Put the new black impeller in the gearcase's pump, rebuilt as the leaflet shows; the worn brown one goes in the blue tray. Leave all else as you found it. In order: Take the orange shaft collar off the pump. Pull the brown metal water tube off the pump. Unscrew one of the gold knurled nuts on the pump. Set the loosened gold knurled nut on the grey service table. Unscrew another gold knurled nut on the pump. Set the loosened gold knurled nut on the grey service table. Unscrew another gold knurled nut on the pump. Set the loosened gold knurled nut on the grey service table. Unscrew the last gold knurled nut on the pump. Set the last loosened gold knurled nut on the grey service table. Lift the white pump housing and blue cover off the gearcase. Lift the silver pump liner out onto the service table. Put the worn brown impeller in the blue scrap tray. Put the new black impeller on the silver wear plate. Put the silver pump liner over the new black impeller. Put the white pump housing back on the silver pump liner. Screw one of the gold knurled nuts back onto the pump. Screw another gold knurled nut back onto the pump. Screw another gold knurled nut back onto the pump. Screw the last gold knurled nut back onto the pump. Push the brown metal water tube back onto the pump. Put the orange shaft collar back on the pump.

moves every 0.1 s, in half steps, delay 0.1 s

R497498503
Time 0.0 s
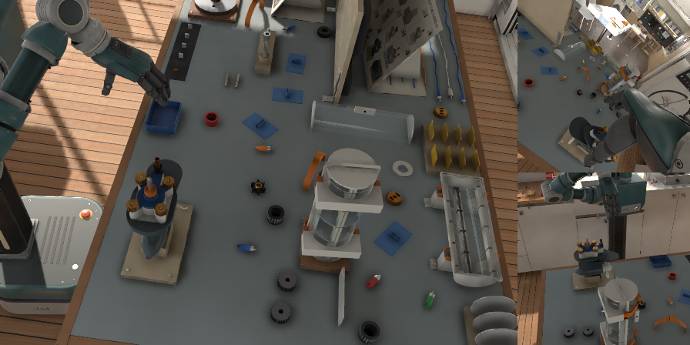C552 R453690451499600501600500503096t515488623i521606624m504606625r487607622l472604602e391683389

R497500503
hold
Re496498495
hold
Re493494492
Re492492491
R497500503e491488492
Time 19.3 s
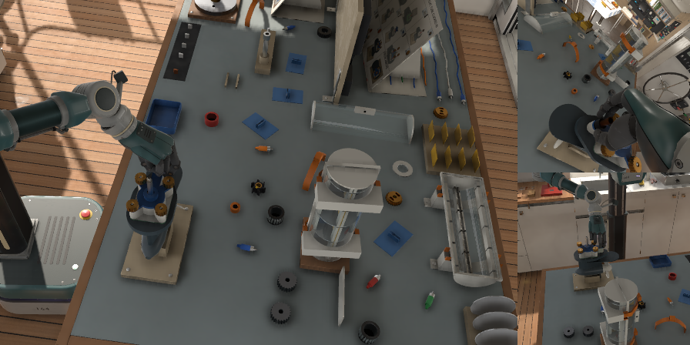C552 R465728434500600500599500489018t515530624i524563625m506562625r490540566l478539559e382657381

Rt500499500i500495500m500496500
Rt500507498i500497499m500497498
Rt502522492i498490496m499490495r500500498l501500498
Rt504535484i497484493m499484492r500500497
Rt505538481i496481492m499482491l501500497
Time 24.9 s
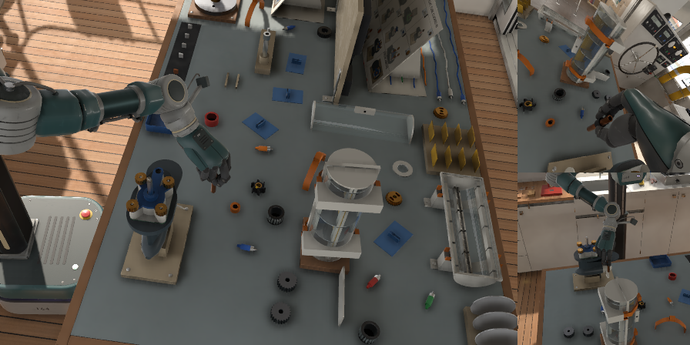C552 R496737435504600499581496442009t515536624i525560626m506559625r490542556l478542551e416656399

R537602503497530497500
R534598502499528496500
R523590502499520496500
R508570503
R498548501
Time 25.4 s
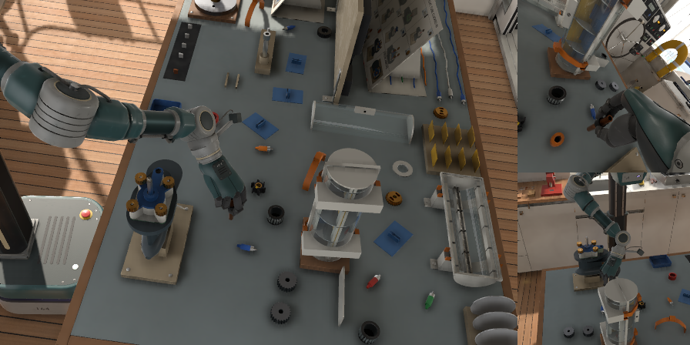C552 R506764435506600496563493423009t515536624i525560626m506559625r490542556l478542551e430671416

R496532501
R496518501
R498506501t504519493i497485494r500501500
R498500501
hold
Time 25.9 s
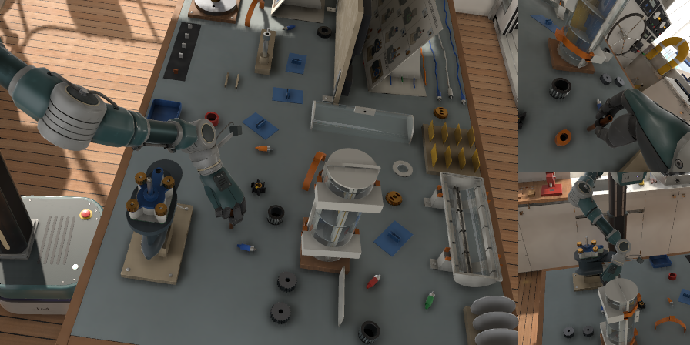C552 R506773435506600496562493422009t515535624i525560626m506559625r490542556l478542551e431677419

hold
Rt502510497i498493498m500495498
Rt499500500i499500500m500500501
Rt500499500i500501500m500501500
Rt500499500i500502500m500502500
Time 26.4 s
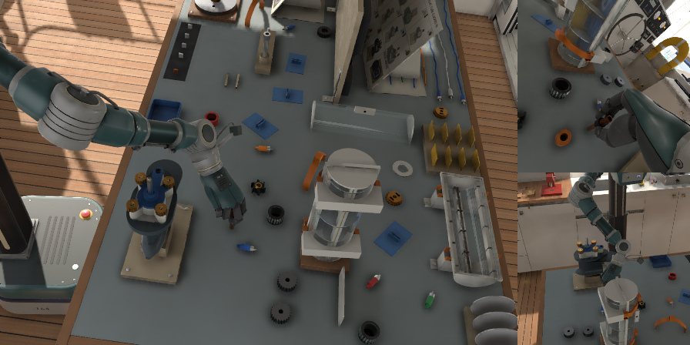C552 R506773435506600496562493422011t515534624i525560626m506559625r490543556l478542551e431677419

Rt500499499i500502499m500502499
Rt500498500i500502500m500503500
Rt500491500i499509500m500509500r500498503l500499503
Rt500490500i499509500m500510500r500497504
Rm501507500r500498506l501498506
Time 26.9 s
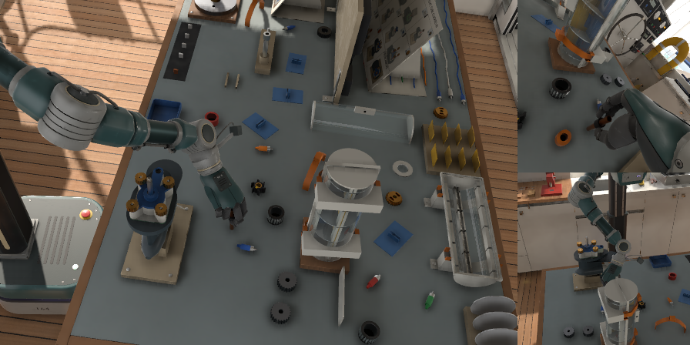C552 R506773435506600496562493422020t515530624i525565626m506564625r490542557l478541551e431677419

Rl500499503
hold
Rr500500502l500500502
Rr500500502
Rr500500502
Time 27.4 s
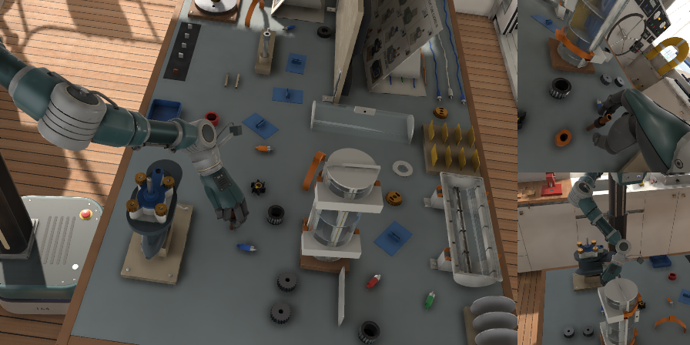C552 R506773435506600496562493422034t515522624i524572626m507571625r490540563l478540556e431677419

Rr500500502l500500502
hold
R498484501
R497460503
R496438501
R496428501500502500500
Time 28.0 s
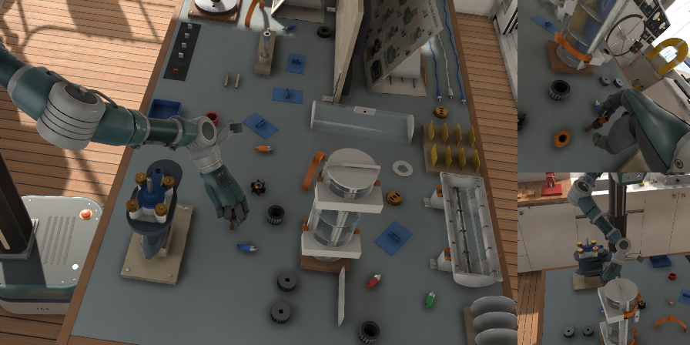C552 R506769435506600495563492422034t515522624i524572626m507571625r490540566l478540559e430674418

R487418501501518502500
R469412498503546500500
R454408495504570499500
R445408495506582498500e505466503
R442410495506584498500
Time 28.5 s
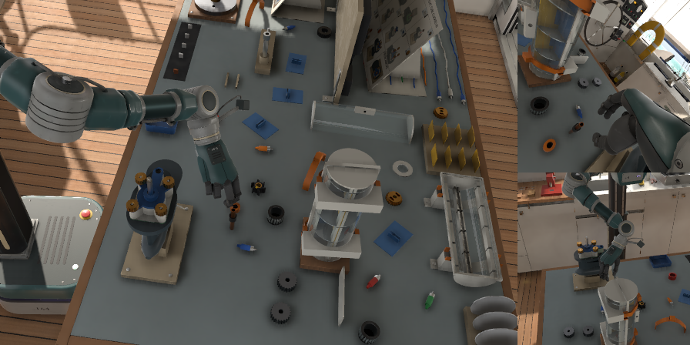C552 R500747434505600496537494407034t515522624i524572626m507571625r490540566l478540559e429664413

R442410495504586499500
R442410492504586499500e498462501
R441410493506586498500e496436501
R435418493505588496500e492426499
R430430492502590496500e481436490
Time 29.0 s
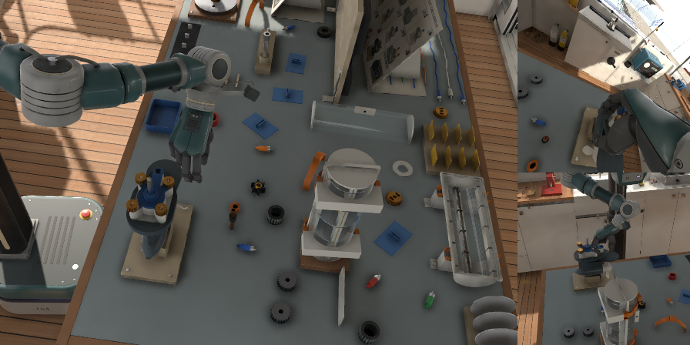C552 R485723431505600497460499408034t515522624i524572626m507571625r490540566l478540559e428652412

R417450490502588496500e468460472
R406474486502588496500e454474456
R406502486502582496500e447492448
R416530491503570497500
R439554494502548499500
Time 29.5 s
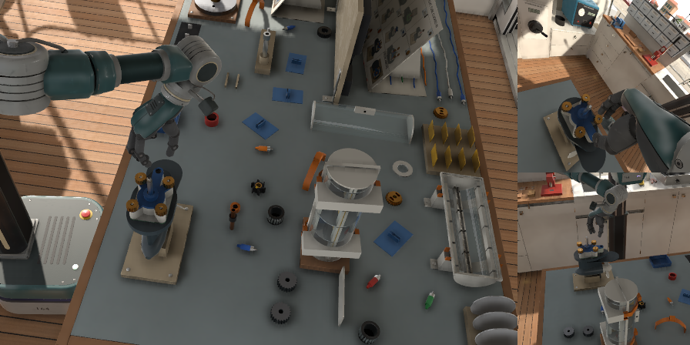C552 R464712428506600494407503464034t515522624i524572626m507571625r490540566l478540559e417641403

R472568498500524500500
R491564502
R498546504
R498524501
R497508500
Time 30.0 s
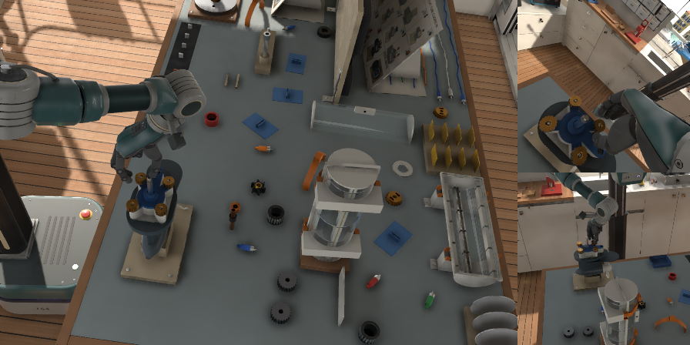C552 R456727427504600493401503486034t515522624i524572626m507571625r490540566l478540559e415648399

hold
hold
hold
R499498496493500495500t500504500i499496500m500496500
R495498485486500491500t501505499i499496499m500498499
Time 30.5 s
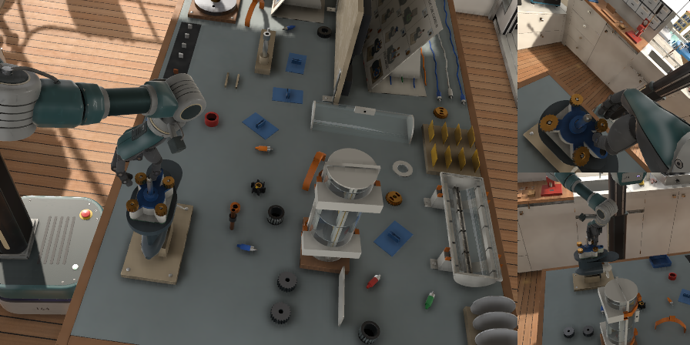C552 R456728427505600494401504486034t515522624i524572626m507571625r490540566l478540559e415649399

R481498482489500494500t500501500i500497500m500499500
R471498491t500502500i500498500m500499500
R474500531t501509498i500495499m500495499r500500498l501500498
R487500570t500501500i500498500m500499500r500500501l501500500
R515498569t495511498i500496499m500497499r500500499l501500499
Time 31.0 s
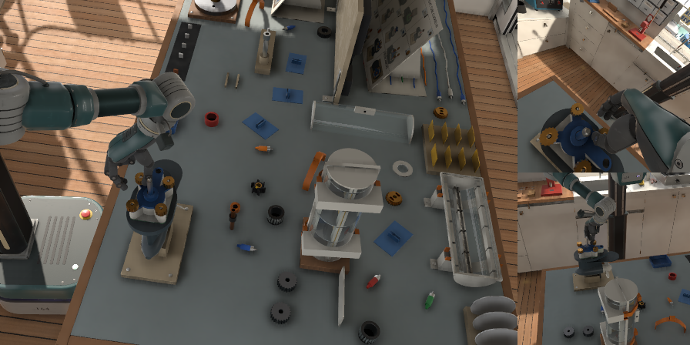C552 R453728425509599487401507486029t521523624i524566625m507567625r490540565l478540559e412648397

R534496542t489521495i499494498m499495498r500500497l500500498
R536496474t498523493i499492497m499492497r500500497
R517500422t498494502i500505501m500503502r500500502l500500502
R486502417i502505501r500500502l500500502
R465506456t498485504i502496500r500500502
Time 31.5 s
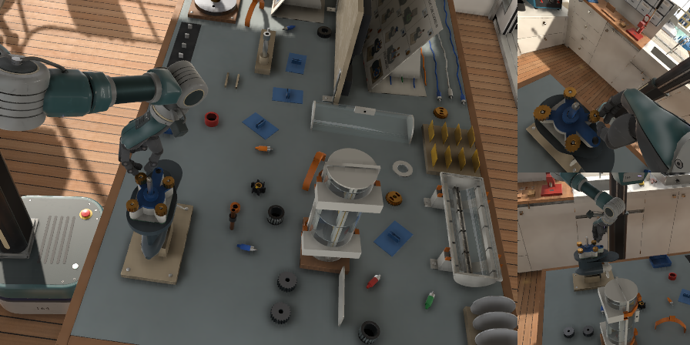C552 R458727429508599487401506485011t516541620i521572626m505561623r490540563l479540557e416649401

R463506524t500493501i501499500r500500501l500500501
R479498577t500498500
R513494579i500499500
R537494545t493506499e539492535
R536494471t496505499
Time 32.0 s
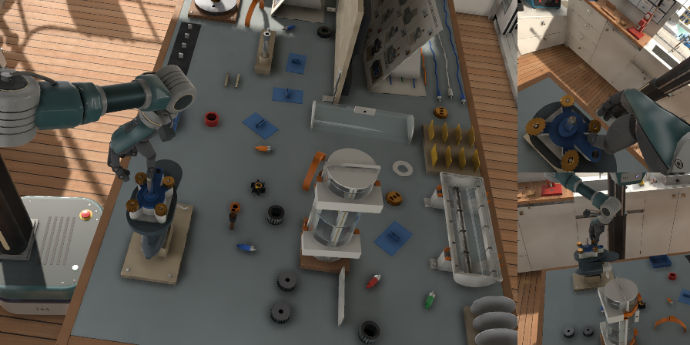C552 R454728432509599487401507486031t518522625i524568625m506568626r490540566l479539560e416649400

R516498417t499502500
R481502424i501495499
R460504469i500493499m501496499
R461500537i500498500
R479496579
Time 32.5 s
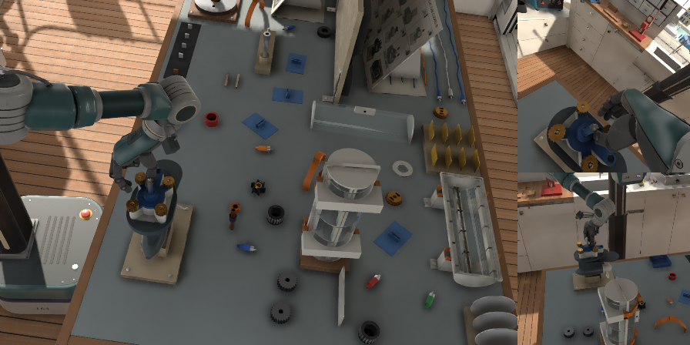C552 R454728422509599488401507486026t514526624i523567625m506568626r490540566l479539560e411649397

R513496573i500501500
R535496541
R536496471t496504499
R516500420t499501500e479498481
R483502425
